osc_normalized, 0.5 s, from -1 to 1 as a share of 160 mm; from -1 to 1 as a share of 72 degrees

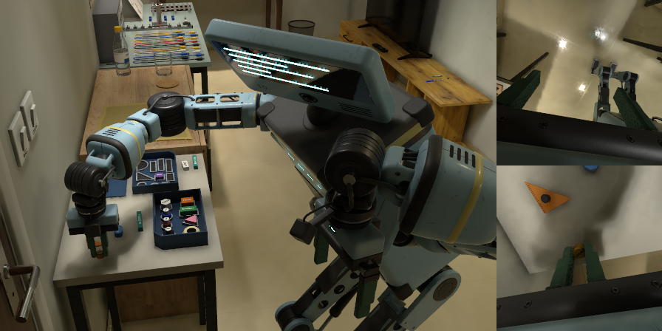R 620 -187 817, 1 0 -100, -98 20 -1, 17. L 297 361 1095, 0 0 -100, 0 -100 0, 110. Base. Camera 636 839 1641, -32 -80 -52, -93 37 0

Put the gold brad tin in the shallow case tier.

[-0.331, -0.476, 0.237, 0.000, 0.000, 0.000, 1.00, 0.000, 0.000, 0.000, 0.000, 0.000, 0.000, -1.00, 0.000, 0.000, 0.000]
